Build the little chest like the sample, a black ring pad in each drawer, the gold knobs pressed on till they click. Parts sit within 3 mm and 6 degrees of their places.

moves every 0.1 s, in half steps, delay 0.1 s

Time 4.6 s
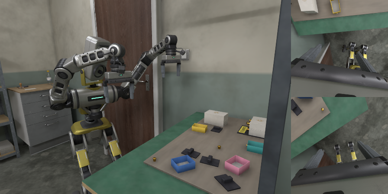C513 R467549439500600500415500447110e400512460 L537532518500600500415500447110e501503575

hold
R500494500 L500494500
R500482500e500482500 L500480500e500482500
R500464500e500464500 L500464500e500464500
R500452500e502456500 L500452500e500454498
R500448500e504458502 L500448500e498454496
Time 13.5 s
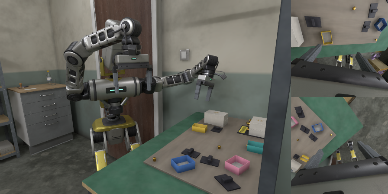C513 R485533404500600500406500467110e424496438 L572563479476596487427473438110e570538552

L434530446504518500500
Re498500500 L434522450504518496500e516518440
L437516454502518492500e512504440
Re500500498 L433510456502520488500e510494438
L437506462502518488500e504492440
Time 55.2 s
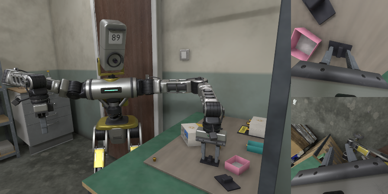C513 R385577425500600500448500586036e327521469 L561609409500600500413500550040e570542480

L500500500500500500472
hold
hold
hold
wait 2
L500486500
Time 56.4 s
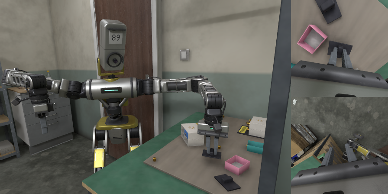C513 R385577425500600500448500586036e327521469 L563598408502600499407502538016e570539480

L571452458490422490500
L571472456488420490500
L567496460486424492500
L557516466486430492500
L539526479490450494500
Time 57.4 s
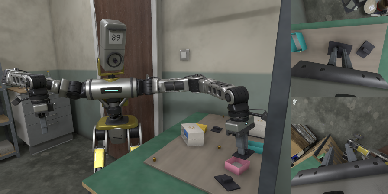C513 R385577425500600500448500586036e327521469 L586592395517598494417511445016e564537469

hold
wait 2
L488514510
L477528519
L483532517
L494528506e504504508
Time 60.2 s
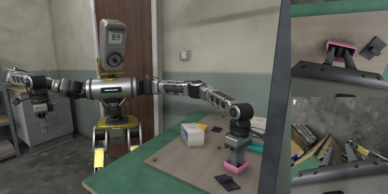C513 R385577425500600500448500586036e327521469 L582608398500600500416500445030e563544467

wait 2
L500488500
L500472500500496500500
L500454500498484504500
L502444500496468508500
L506452504496446514500e506480512
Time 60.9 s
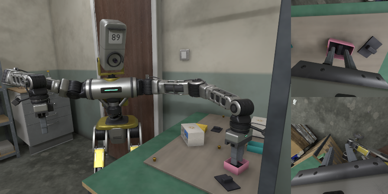C513 R385577425500600500448500586036e327521469 L582603398499600499419499441030e563542467

L508466506495430520500e507484516
L510480508495426522500
L512488508497426524540
L514496508501424526540
L512500508503424526526
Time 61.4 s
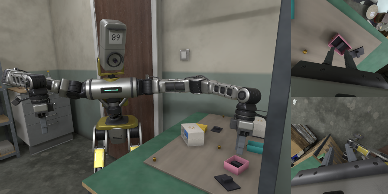C513 R385577425500600500448500586036e327521469 L584594399485598490468486406047e566539472

L512506508505426528500
L510510508507428530500
L510522506509432530500
L506534504511438528500
L504548502507460520500
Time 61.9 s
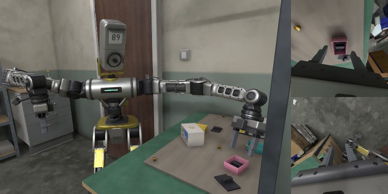C513 R385577425500600500448500586036e327521469 L587596401469593480538492408073e568543475

L502554500504482508500
L500544500
L500528500500500500500
L500514500
L500506500500500500480
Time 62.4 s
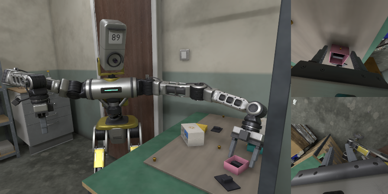C513 R385577425500600500448500586036e327521469 L588608402465591477555500417073e567549474

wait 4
L500500500500500500497
L500500500500500500497
hold
hold
L500486498e500486498
L498468496498506498500
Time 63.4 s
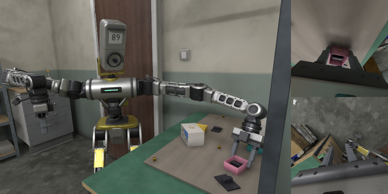C513 R385577425500600500448500586036e327521469 L588608402465591477555500417055e567549474

L493444484492524488500
L485428473487546478500
L471428473485564469500
L459438483485572467500
L450452496485576467500
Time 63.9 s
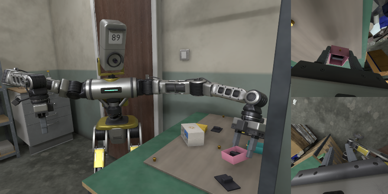C513 R385577425500600500448500586036e328521469 L585594397472594479527487405055e566542472

L446462508487578468500
L439470516491578468500e513480528
L437476520495578468500e509482526
L435482526497580470500e507486522
L433486532501580472500
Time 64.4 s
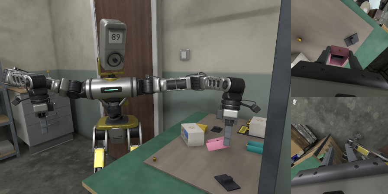C513 R385577425500600500448500586036e327521468 L570584399488598484452480415055e570536480

L433488536503580472500
L433492538505580472500
L433498542509580474500
L432500546511580476500
L432504548515580476500e496486496
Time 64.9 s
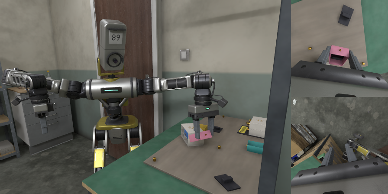C513 R385577425500600500448500586036e327521469 L552581409505599490404502472055e571535483

L434508550517580477500
L436512552519580477500
L438516556523578479500
L440522560527578481500
L444526562529578481500
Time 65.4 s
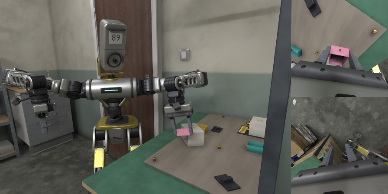C513 R385577425500600500448500586036e328521469 L534584423522597495414521546055e569532480

L452532566529578481500e485496471
L458538569531576483500e481492469
L468548571533570485500e485502471
L480552567530560487500
L492542552524544491500
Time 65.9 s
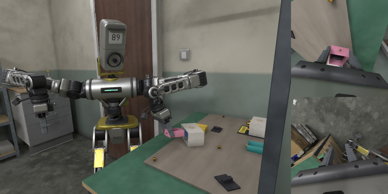C513 R385577425500600500448500586036e327521469 L522593441537593501469512594055e565532472

L499528532516526495500
L499514516508512496500
hold
hold
hold
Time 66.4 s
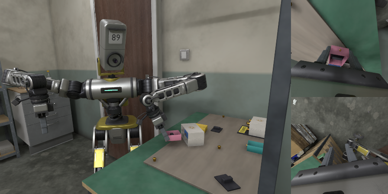C513 R385577425500600500448500586036e327521469 L521600449543590503493500600055e564534469

hold
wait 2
L504506500500504506500
L506514502498508512500
L512522504497510518500
L516524507499512522500
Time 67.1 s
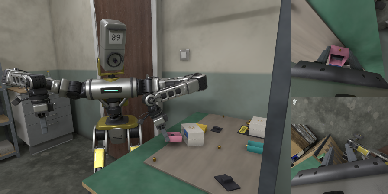C513 R385577425500600500448500586036e327521469 L522602449537593501496500600055e566536473

L516516507499510520500
L516506505500506512500
L516502503
L516500501
L516500503500500500500
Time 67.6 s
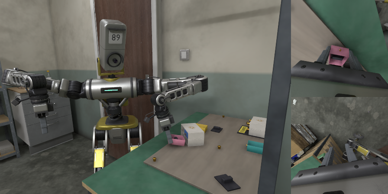C513 R385577425500600500448500586036e327521469 L526605450526597499502501600055e573540487

L512500502
L508498504
L504496504
L506500500500496492500
L508508496501492484500
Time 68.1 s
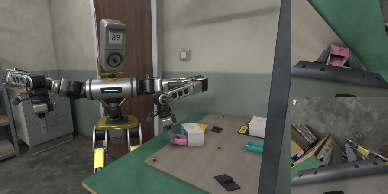C513 R385577425500600500448500586036e327521469 L529605451526596499502501600055e574540491

L510512494501488482500
L514512492501488482500
L518510495501492484500
L520506497500494488500
L522504501
